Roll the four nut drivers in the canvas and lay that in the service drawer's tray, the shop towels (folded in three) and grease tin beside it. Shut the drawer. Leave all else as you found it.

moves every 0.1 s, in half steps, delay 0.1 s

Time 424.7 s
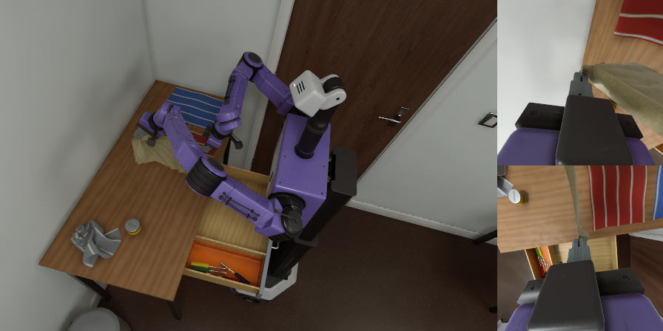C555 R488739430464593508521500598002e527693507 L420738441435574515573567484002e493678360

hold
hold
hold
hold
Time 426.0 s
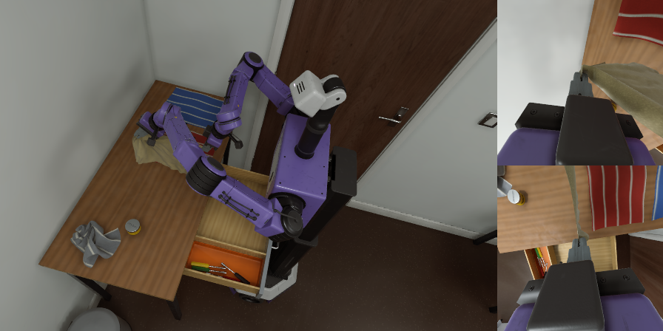C555 R488740431464593508521500598002e528693508 L420740442435575514573566482002e493679362

R504514518 L502546530492508501500
R504520518 L501554528490510500500
R503522515 L502554527490512500500
R501524511 L500554520490512500500e493540522
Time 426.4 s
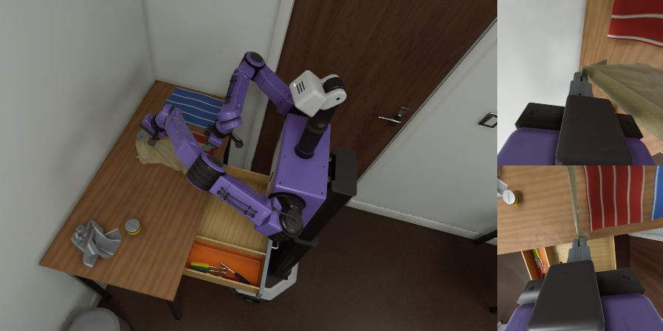C555 R489743434464593508522500597002e530694510 L421749448436576514572565474002e493684367

R501524506 L499550512490512500500
R500528497 L496546502488514499500
R497530490 L495542493487514500500
R496532479497500500500 L494540485487516500500
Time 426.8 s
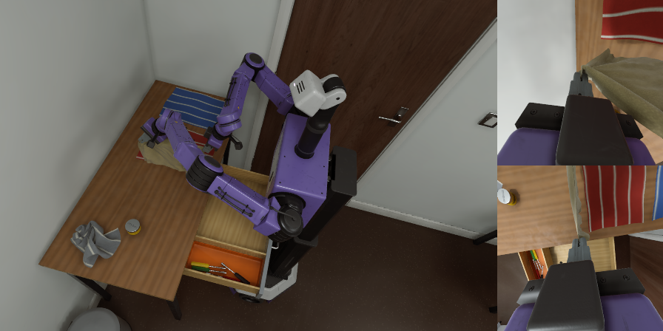C555 R489748435464593508522500597002e530697512 L420758450438577514570562464002e492691371

R492534471 L493540477487516500500
R491538463496500502500e473528476 L490538467488516499500
R490540454496500502500e467532467 L490536461487516497500
R488542447494500501500 L489534456486516499500
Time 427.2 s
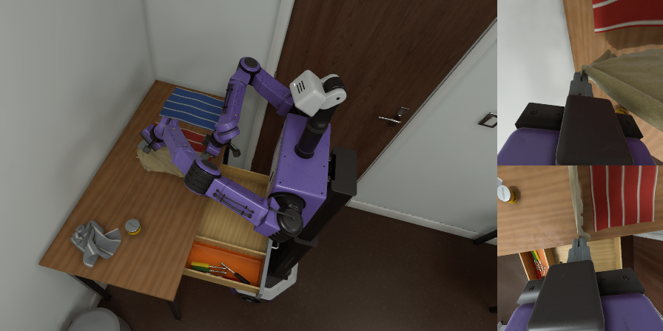C555 R487754430463593507522502597002e526700508 L419765445440578514565559452002e490693369

R486542443494500501500 L489534453486516499500
R486542440493500502500 L488534447486518499500e484510462
R487544436 L486532446487518497500
R486544433495500503500 L486532443487518497500
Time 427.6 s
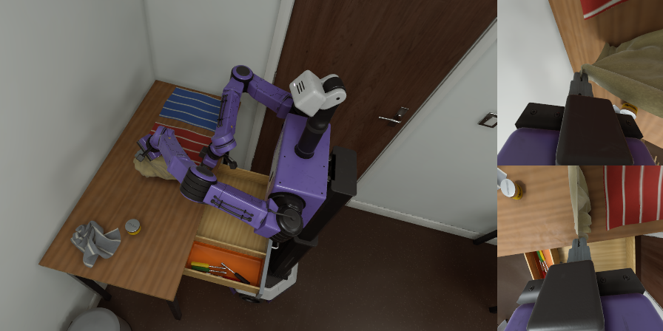C555 R485762419463593504523505597002e520705501 L417771436442580513560553440002e488695363

R485546432496500502500 L486532443487518497500
R485544435496500502500 L488532445486518499500
R485544438496500502500 L488530447487516500500
R487544442e481534447 L488530450488516499500
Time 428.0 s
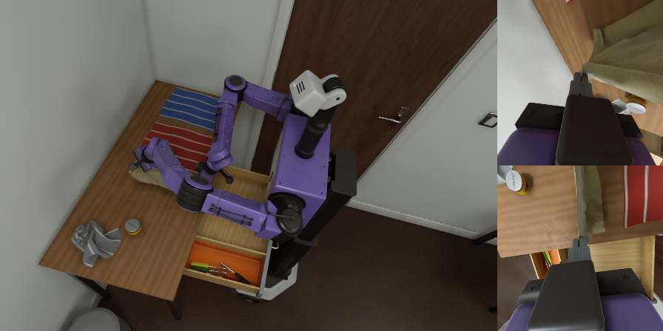C555 R482770407462593502523507597002e514710490 L414777426444582513553547430002e485696356

R489542443e485538450 L489530453488516499500
R488542445497500500500e487536449 L489530453488516499500e491518470
R487540442 L487528455488516499500
R486546440 L488532450488516499500
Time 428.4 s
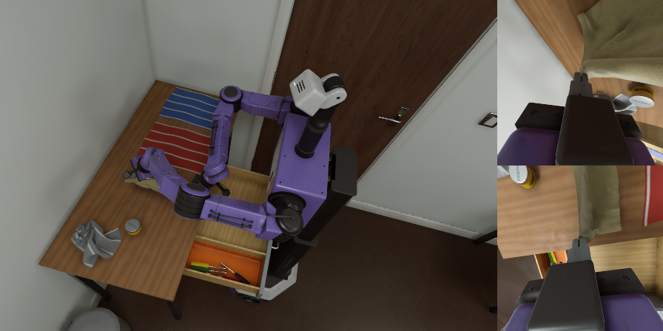C555 R480778397462592501523508597002e511716480 L412783418446583512546541422002e484698350

R485542438 L487526449488518499500
R487544436 L486526446488518499500
R487544436 L488526447488518499500
R487544439 L488528450490516500500
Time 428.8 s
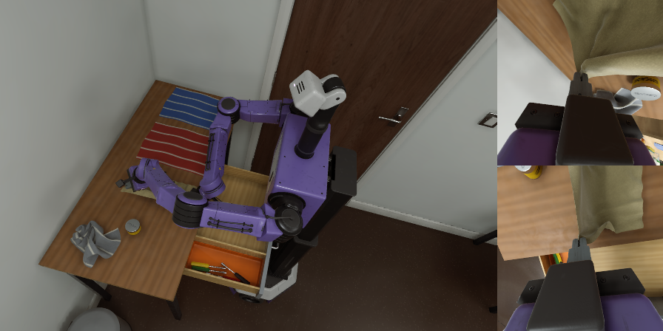C555 R477787386462593501523508597002e510721469 L409788408448585512537535414002e483700345

R486542443 L490528454490516500500e498518470
R488540450 L491528460490514500500
R490540457 L492528465491514498500
R493538469 L494528475491512498500
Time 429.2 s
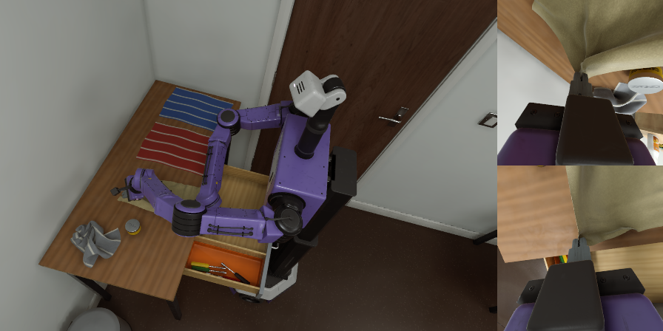C555 R475794376462592501523508597002e510726457 L407793400450586511529529409002e483703340

R496538479 L495530483491512498500
R497536490 L496530492493510499500
R500534497e509528495 L500532500494510498500
R502530501 L500532503494508498500
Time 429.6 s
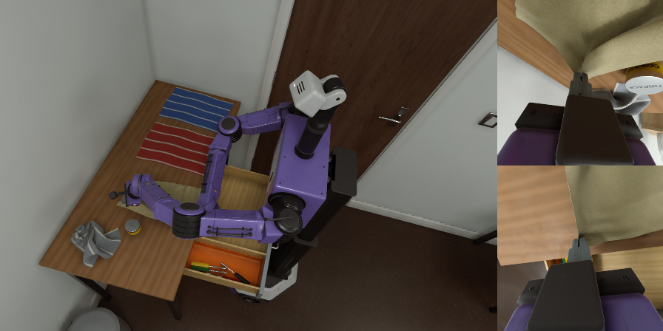C555 R474801372462592501523509597002e512730451 L407799397451587511522524406002e483707339

R502530504 L502534507494508498500
R501528506 L503534510496506499500
R501524508 L504532511497506498500
R501520511 L503528512
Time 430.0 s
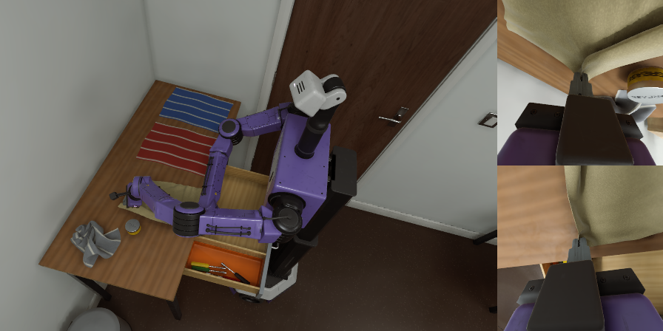C555 R474807372462592501523509597002e513734451 L407805398453588510518521404002e482711342

R504516511 L503522512498504499500
R504510508 L501514511
R502506507 L502508507
hold
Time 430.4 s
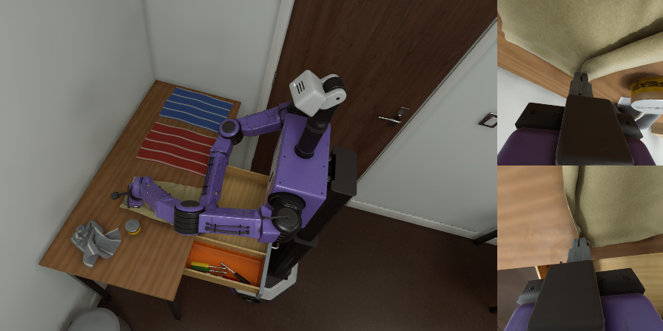C555 R475809374462592500522509597002e514736453 L407809400454588510517520403002e482714345

L502502501
R500500500
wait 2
R502494501 L500496503
R502488504 L501490506e501502493
R501474511 L501478508e499492494
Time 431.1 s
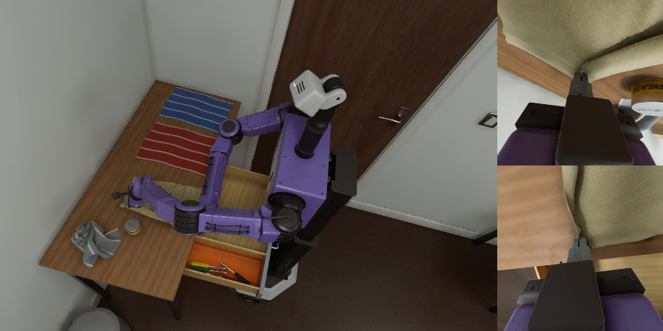C555 R475810374462592501523509597002e514736453 L407809401454588510517520403002e482715345

R504462518 L503466512e499482494
R506448525 L504452521500500503500
R510436533 L508442529
R512426540 L508434535500500503500
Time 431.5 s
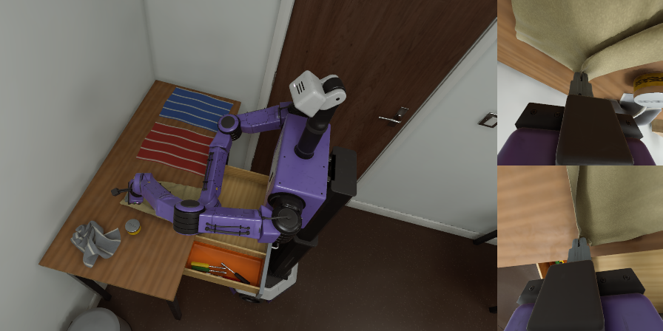C555 R475803377462592500523509597002e512732457 L408804403454588510517520403002e482712345

R511422547 L510428539500500503500
R512422553 L511428541501500506500
R512420555e499454560 L511428544e506462512
R516420558 L511428547501500506500e505468514
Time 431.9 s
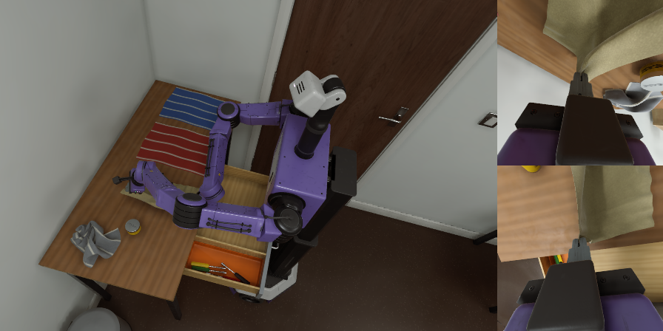C555 R477790385461592500522509597002e510723467 L410791410452587511516521404002e483704346

R515420562 L512428553502500504500
R517418569 L514424560501500506500
R518414578 L516422564502500507500
R520414584 L520422569501502508500
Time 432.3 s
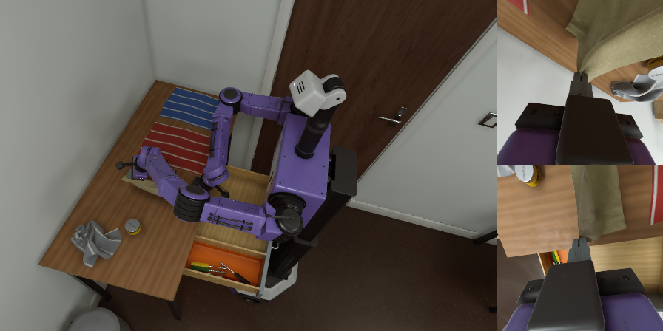C555 R480775396461592500522509597002e511715479 L412778419449585511516522404002e484698350

R521416587e533456581 L519424570501502508500
R519424586 L520430572502500507500e514478544
R519432583 L519438570502500507500e514486544
R517444579 L518450565e515492542
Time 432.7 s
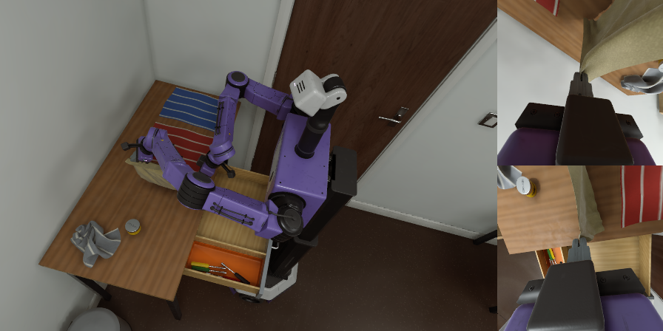C555 R484760411461592500522509597002e517706495 L415764431445582512514524404002e487691357

R518452575 L516458561501500506500e515494542
R517460569 L515466555501500506500
R515466565 L515470552
R514472560 L515476550502500504500
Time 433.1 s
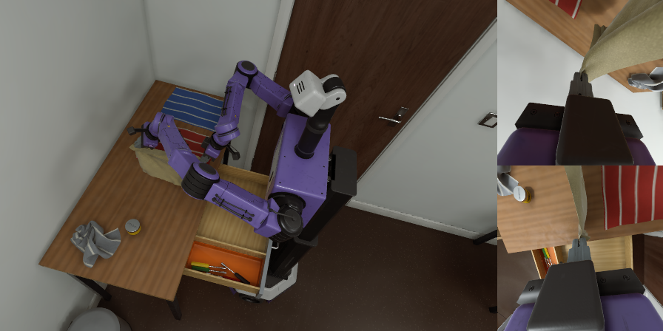C555 R487750425461592500522509597002e525702507 L418756443442581513513525404002e489690365

R514476554 L511480544
R511484544 L510488536
R507490536 L508492529500500503500
R504494524 L505496519
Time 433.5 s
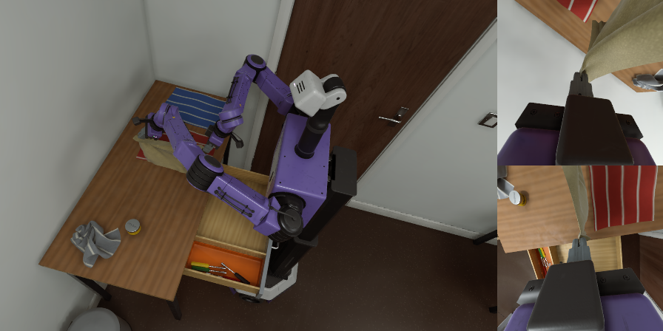C555 R489746435462592500522509597002e533701516 L420752451441580513513525404002e492691372

R502498514 L503498510
R501498506 L502500504
hold
hold
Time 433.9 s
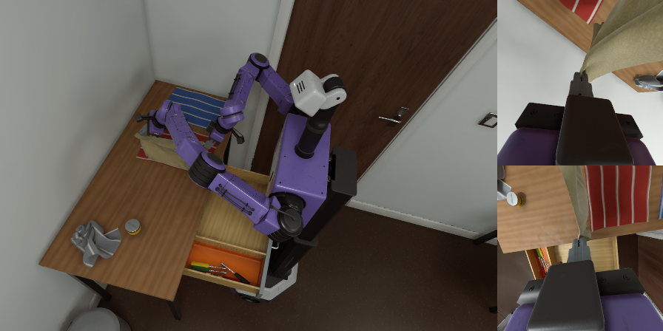C555 R490745439462592500523509597002e536701518 L421752454440579513513526404002e493691374

hold
hold
hold
R500502500 L500502500
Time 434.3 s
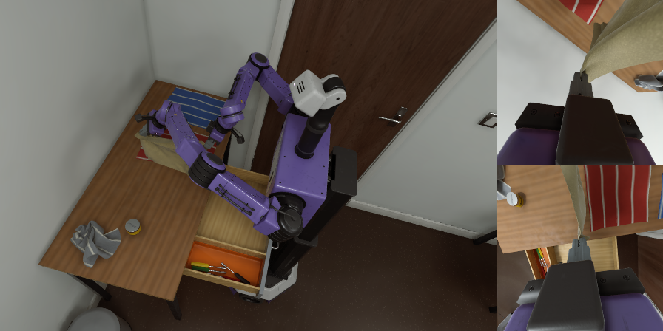C555 R490745439462592501523509597002e536701518 L421752454440579513513526404002e493691374

R500504500 L500504500
R502510501 L500510500
R502514501 L500514500501502498500
R502518501 L500522500500502497500
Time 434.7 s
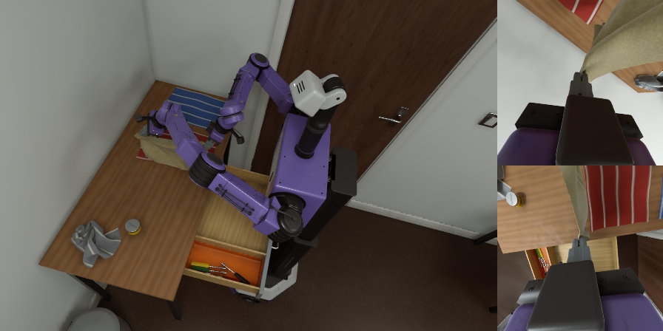C555 R490746439462592501523509597002e537701518 L421752454440579513513526404002e493692374

R502524501 L500526500
R502530501 L500534500500500497500
R500536500 L500540500501500496500
R499540494 L498544496499500494500e493530499
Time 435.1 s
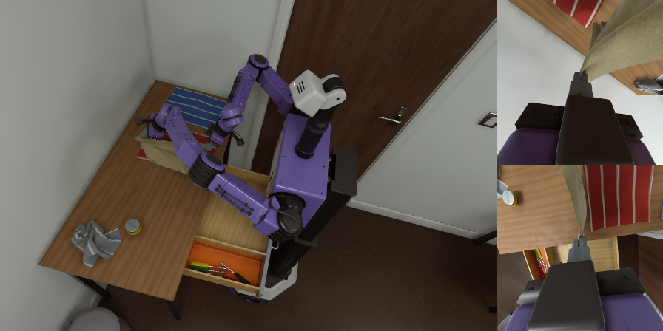C555 R490750439462592501523509597002e537703519 L421757454441580513513525404002e493694375

R495544486e485526490 L496544489
R492546471 L493548477498500496500
R489548456 L490548464
R488548445 L488548457499500494500
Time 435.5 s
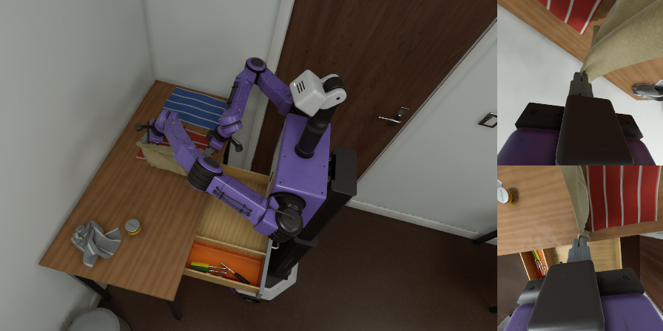C555 R490758437462592501523509597002e534707517 L421765452444582513513524404002e491699374

R486548440 L487546455499500494500
R485550438 L489546453499500494500
R483550434 L489546453499500494500
R483552428 L488546450499500494500
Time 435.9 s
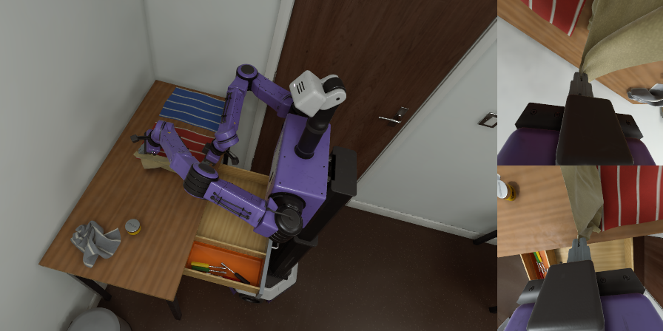C555 R487767427462592501523508597002e525710508 L418774444446583512514524404002e489701369

R484554424e458538434 L485544448499500494500
R485554425e463542430 L488544447499500494500
R486554428e469542430 L488544447498500496500
R486554430 L488546447498500496500
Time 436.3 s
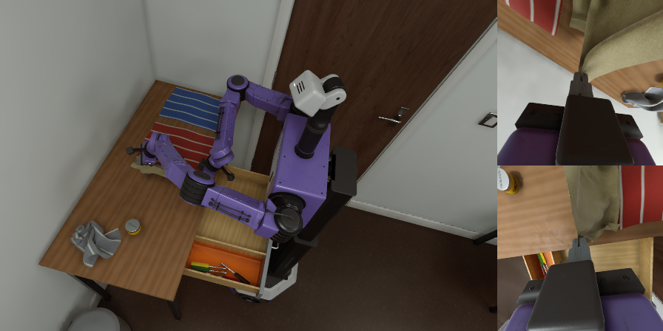C555 R484777414462593501523508597002e517716496 L416782435449585512515523404002e486703364

R486556430 L487546449498500496500
R486556430 L485548448e490526467
R486556433 L487550449500500497500
R488554440 L489548453500500497500
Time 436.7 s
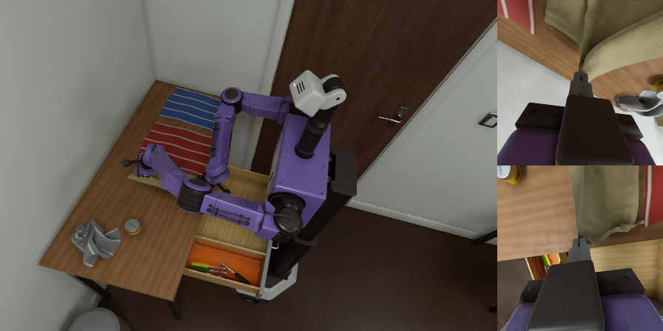C555 R481787401462592501523508597002e512723482 L414791426451587511516521404002e484706358

R488554447 L489546459500500497500
R490552457 L492542468
R493548464e504536462 L493538474500500497500
R493546469e506536467 L495536481
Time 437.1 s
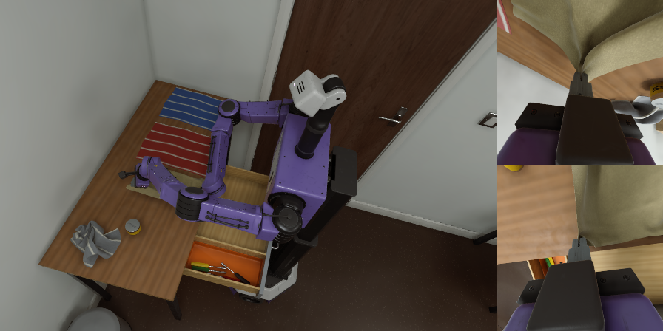C555 R479797391462592501523508597002e511728472 L411800418453587511516521404002e483711355

R495544473 L496536482
R496540479 L495530486
R497532485 L499526489498502499500
R499526489 L499520494
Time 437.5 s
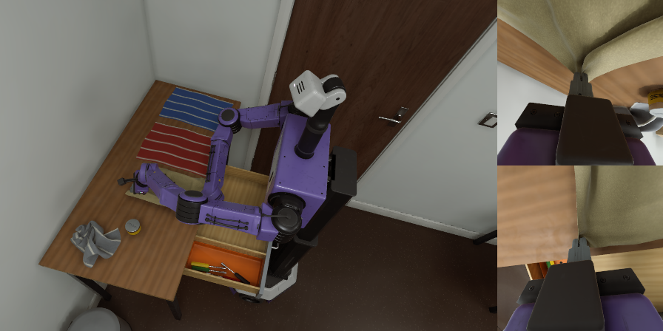C555 R478805386462592501523508597002e512734466 L410806414454588511516521404002e483715354

R499520494 L500514497
R500514497 L500510500
R500508497 L500506500
hold
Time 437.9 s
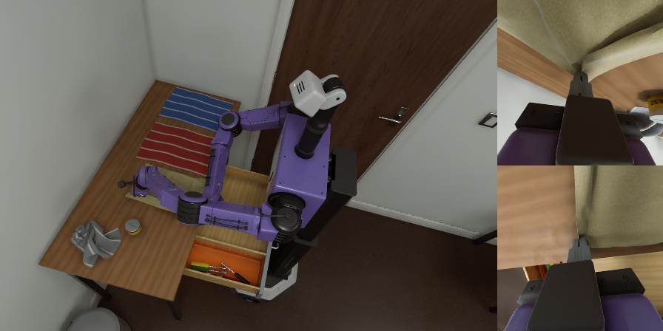C555 R477810384462592501523509597002e513736464 L410809414454588511516520403002e484717354

hold
R500500500
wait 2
R498500499 L500500497
R497500495 L497500495
R495500491 L493500489500498500500
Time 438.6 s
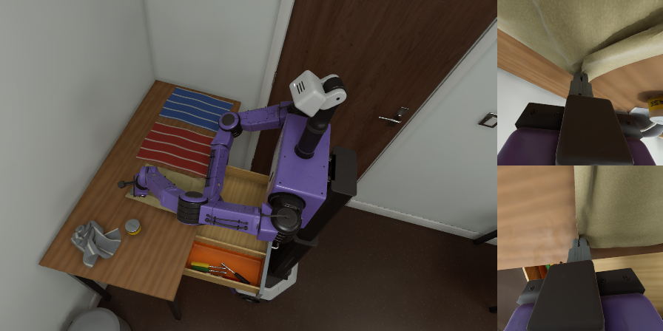C555 R477810384462592501523509597002e513737463 L410809414454588511516520403002e484717354

R490500487 L491502485
R488500486 L491502483
R488500486 L491500483
R491500488 L493500487
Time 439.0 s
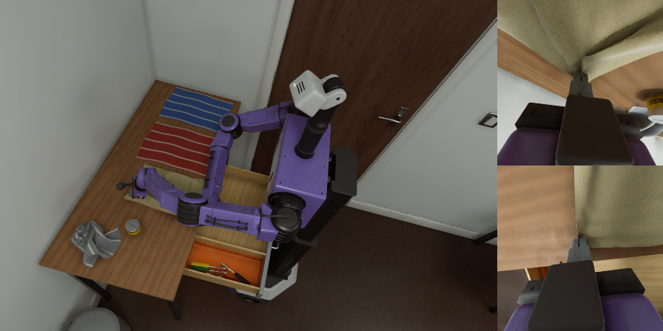C555 R476810382462592501523509597002e513737461 L409810411454588511517520403002e483718353

R495500491500498500511 L495500491500500500511
hold
R500500497 L500500497
hold
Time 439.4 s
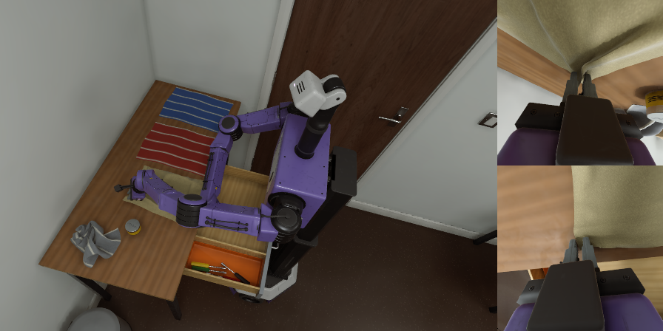C555 R474810380462592501522508597013e513737459 L408810409454588511517520403013e483718352

R501500498500500500512 L500500500500500500512
L500500500
R500500497
R498500496 L499502494
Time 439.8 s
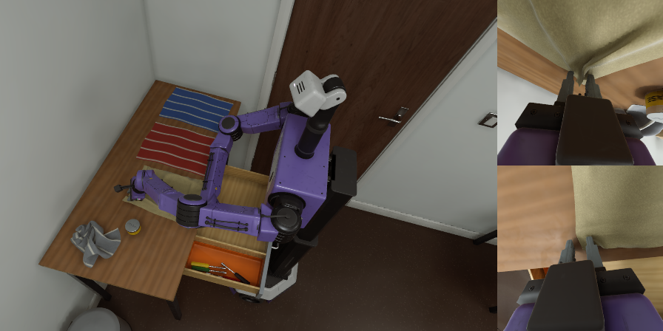C555 R475810380462592501522509597025e513737459 L408810409454588511517520403025e483718352

R497500490 L496502489
R496500482 L492502478
R494500472 L489504469
R493500467 L488504460
